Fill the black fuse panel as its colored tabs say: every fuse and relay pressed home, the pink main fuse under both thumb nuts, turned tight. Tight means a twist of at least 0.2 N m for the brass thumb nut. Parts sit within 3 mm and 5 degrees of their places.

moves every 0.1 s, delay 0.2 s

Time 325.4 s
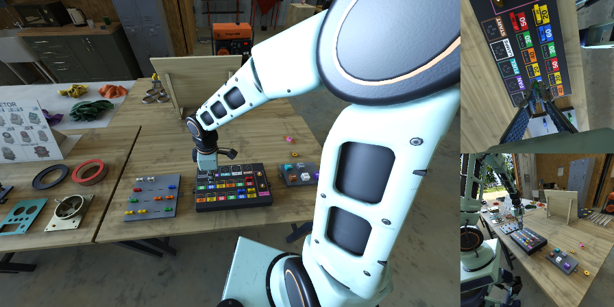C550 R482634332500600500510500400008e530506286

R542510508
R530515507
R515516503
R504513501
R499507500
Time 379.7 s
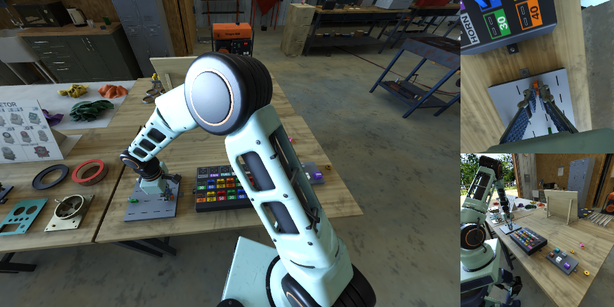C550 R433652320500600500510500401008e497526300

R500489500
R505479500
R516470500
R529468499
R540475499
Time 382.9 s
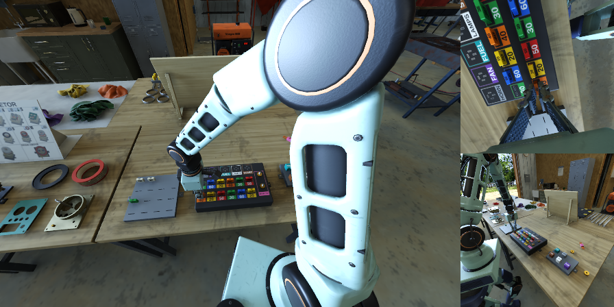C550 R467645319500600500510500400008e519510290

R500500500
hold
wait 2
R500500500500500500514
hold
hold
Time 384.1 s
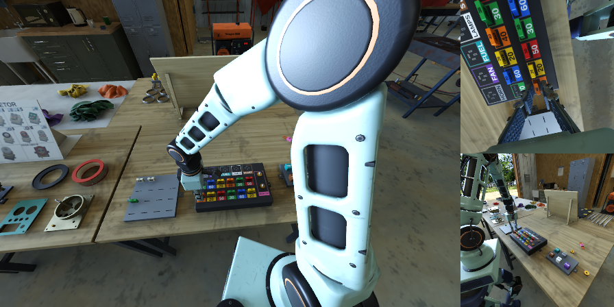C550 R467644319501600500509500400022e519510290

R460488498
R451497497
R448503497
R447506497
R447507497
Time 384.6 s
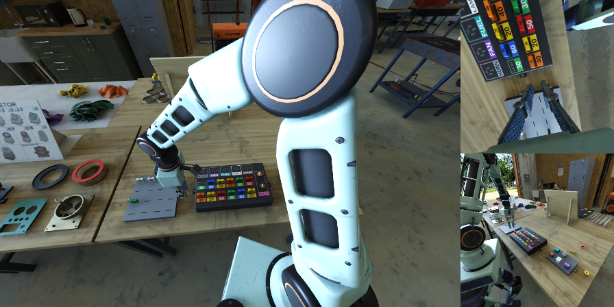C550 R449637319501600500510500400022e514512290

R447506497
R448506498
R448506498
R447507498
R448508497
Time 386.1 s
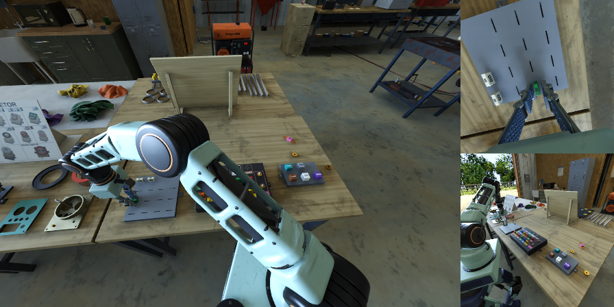C550 R396652316501600500510500400022e473547297

R500500500500500500478
hold
hold
hold
hold
hold
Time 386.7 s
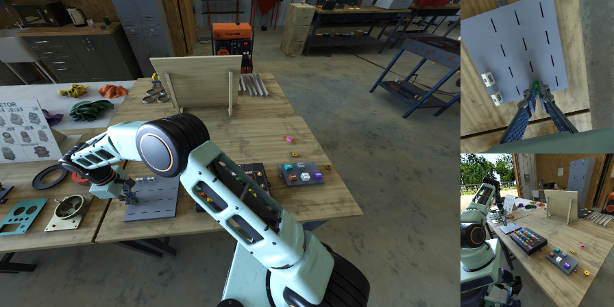C550 R396652316501600500510500400008e473547297

R500496500
R500488500
R506480501
R521475505
R536477510
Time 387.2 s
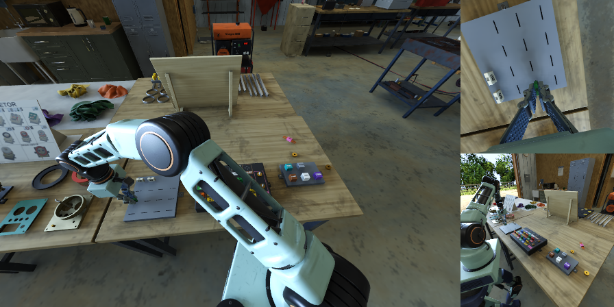C550 R396649316500600500510500400008e474546297

R545484512
R549490512
R551492512
R551492513
R551493513
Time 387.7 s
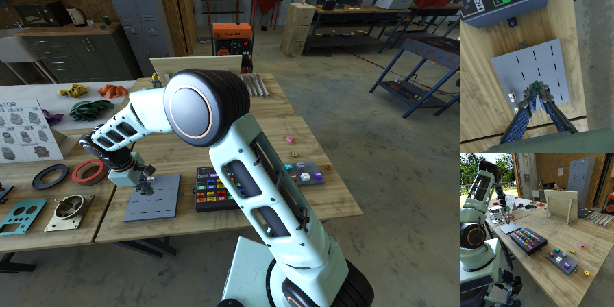C550 R418640322500600500510500400008e490530298

R551493513
R551493513
R551492513
R550493513
R547497512
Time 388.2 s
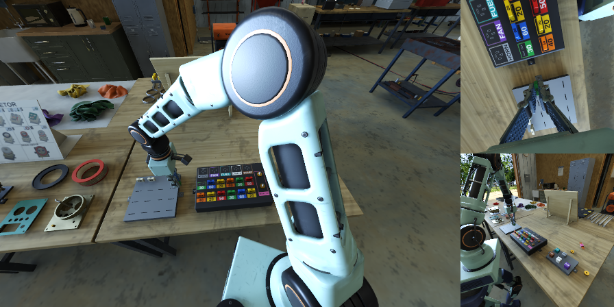C550 R443636328500600500510500400008e509517296

R537507510
R525514506
R512515503
R503511501
hold
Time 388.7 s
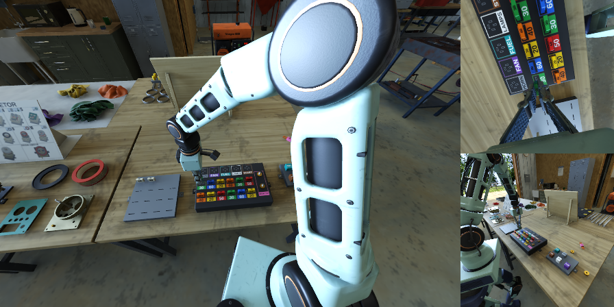C550 R466638333500600500510500400008e521512294

R499502500
hold
hold
hold
R500502500
R501504500
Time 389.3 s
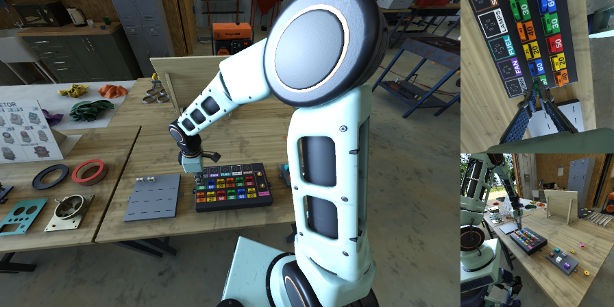C550 R466641333500600500510500400008e520513296

R501509500
R500512499
R500513500
R501512500
R500513500
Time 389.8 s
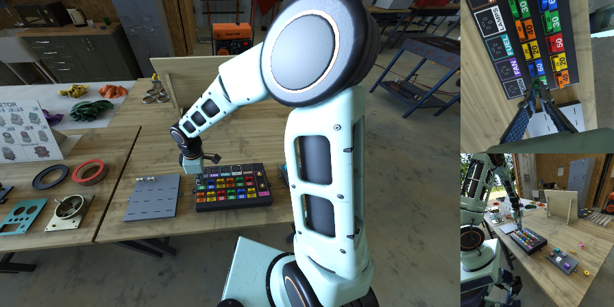C550 R466644333500600500510500400008e519514297

R500512500
R501507500
R501500500
R501499500
hold
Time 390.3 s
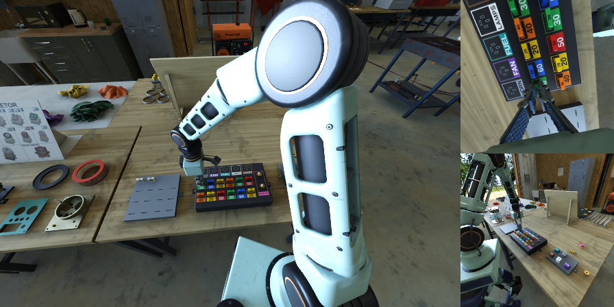C550 R466645334500600500510500400007e518515298

hold
R500499500500500499514
hold
R500499500500500500500
hold
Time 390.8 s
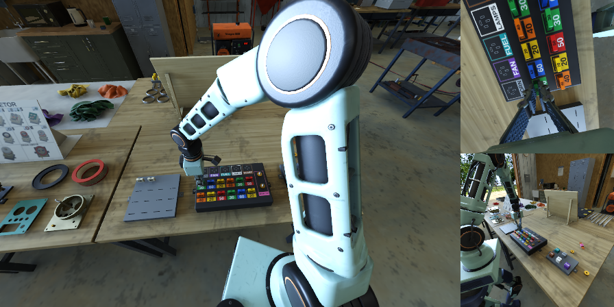C550 R466645333501600500510500400011e519515298

hold
R500500500
R500495500
R500486500
R508478502500500500527
R524476506
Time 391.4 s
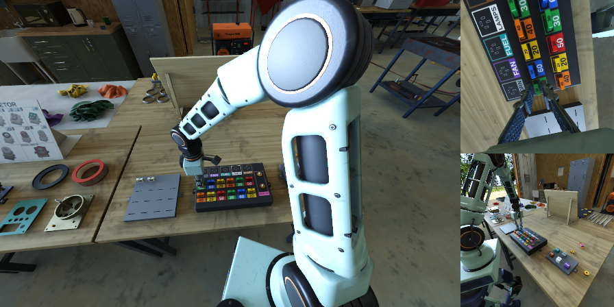C550 R466644333501600500510500400022e519515297

R538482509
R548491511
R551499512
R552501512
R553501512
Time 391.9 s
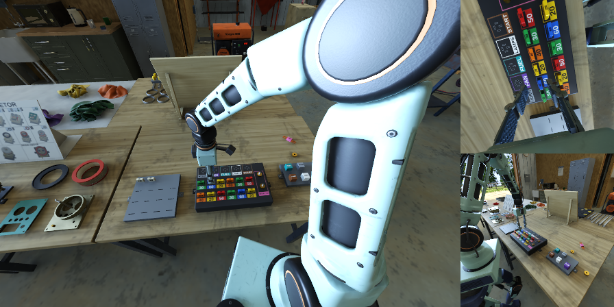C550 R481634337500600500510500400049e529508290

R552501512
R552501512
R553501512
R552501511
R551501512
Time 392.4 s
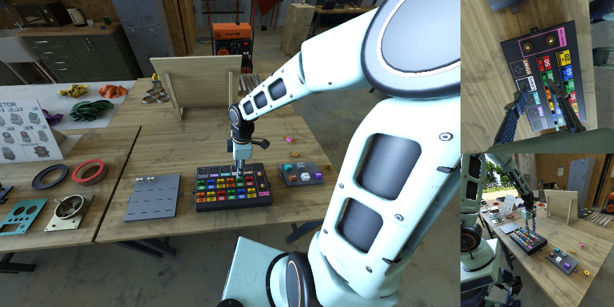C550 R510635343500600500510500400049e540506286

R551501512
R552501512
R553501512
R552501512
R551501512
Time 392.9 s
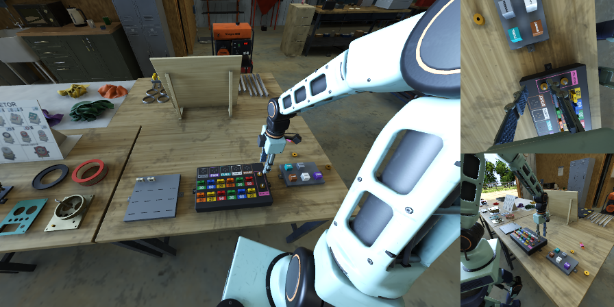C550 R535635349500600499510499400049e550507286

R552501511
R553501512
R552501512
R547506510
R535513508501500500500
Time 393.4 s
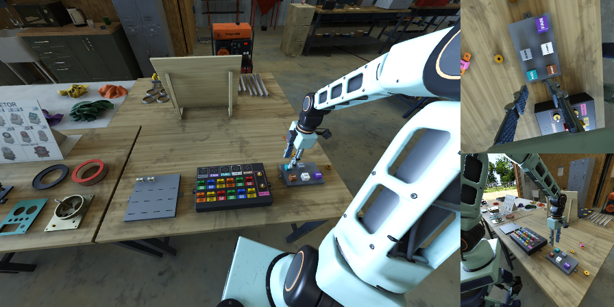C550 R563636355500600499510499400049e562511288

R522517506
R510515503
R502510500
R499505499
R499502500
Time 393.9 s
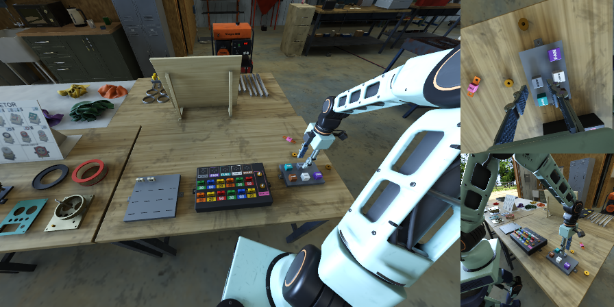C550 R583642360499600500510500400049e571517293

hold
hold
R500500500
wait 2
R500505499500500500492
R500510499
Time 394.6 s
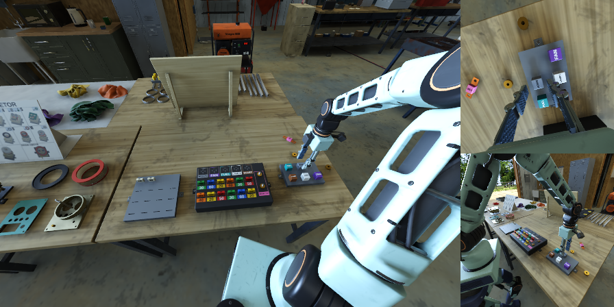C550 R583644360499600500510500400049e571518293

R501515499
R501517500
R500514500
R500509500
hold
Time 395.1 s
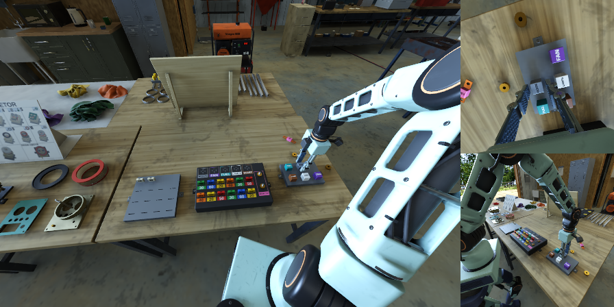C550 R583650359499600500510500400041e572520296

hold
hold
R500501500499500499494
R500502500499500499460
hold
hold
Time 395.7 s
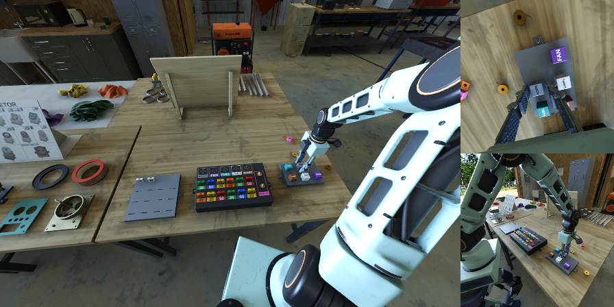C550 R583652359500600500510500400041e572521298

hold
hold
hold
R500499500
R500491500
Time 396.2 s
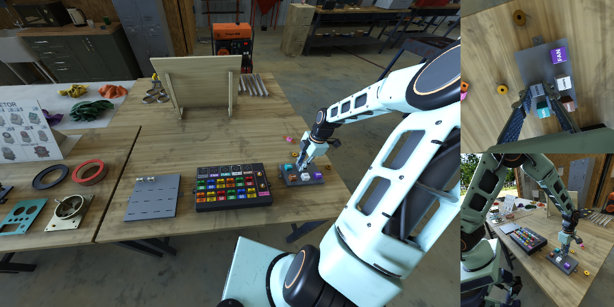C550 R583652359500600499510499400027e572521298

R497482500
R485474499
R471471498
R457478497
R449488495
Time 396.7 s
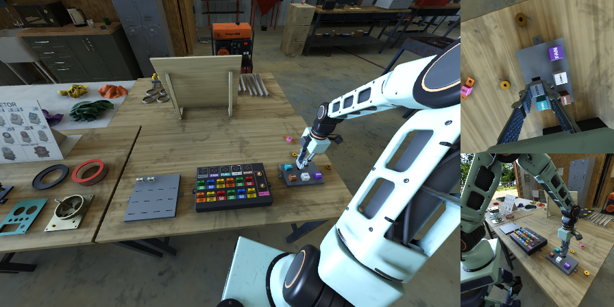C550 R580645359500600499510499400026e569518294

R448495496
R448497496500500501500
R447497496
R448496496
R447497496
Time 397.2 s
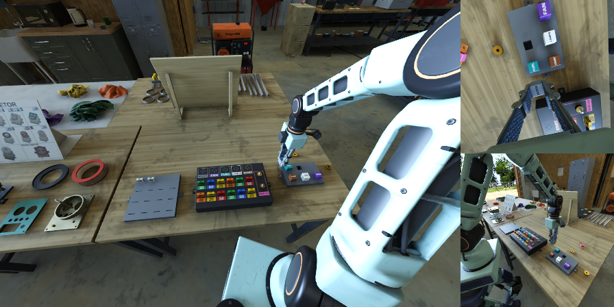C550 R554638357501600499510499400026e557511291

R447497495
R447496495
R447496496
R447497496
R447497496
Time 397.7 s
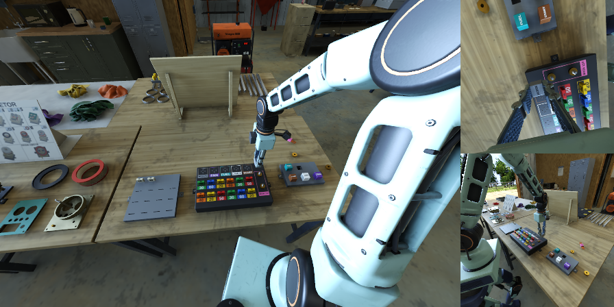C550 R526637355501600499510499400026e546510292

R447497495
R448497496
R449497496
R447496496
R447497495
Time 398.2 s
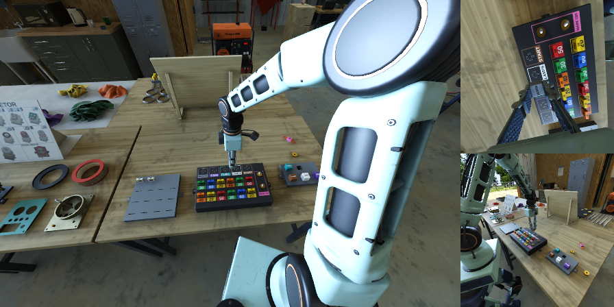C550 R499635353501600499510499400026e535511295

R450499495
R460507496
R470514498
R484516499
R495513500
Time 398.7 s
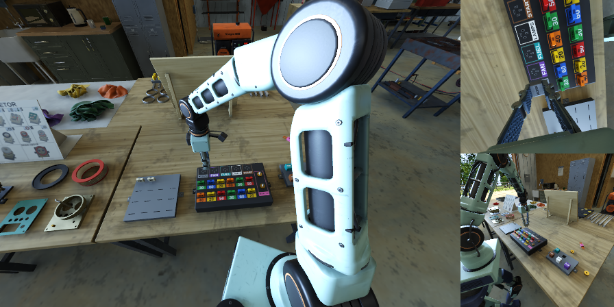C550 R470635350501600499510499400026e522516301

R500507500
R501503500
hold
R500500500
hold
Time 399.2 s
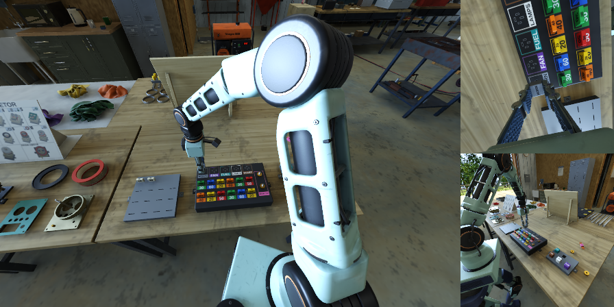C550 R466640350501600500510500400026e519519304

hold
R501502500
R501505500
R501508500
R500510500
R501512500
R501514500
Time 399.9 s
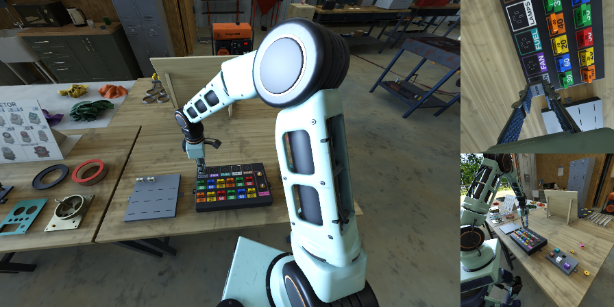C550 R466642350500600499510499400026e519520305

R501516500
R501519500
R501521500
hold
R501509500
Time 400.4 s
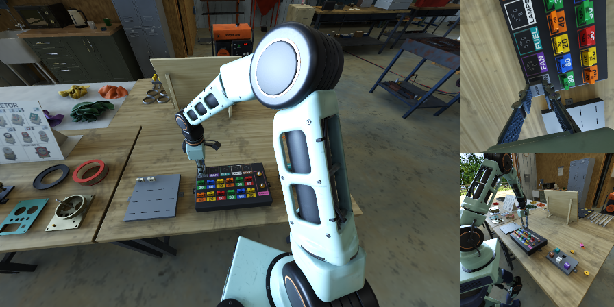C550 R465645351500600500510500400027e518521306

R501501500
R501499500
R501498500
hold
hold
R500500500
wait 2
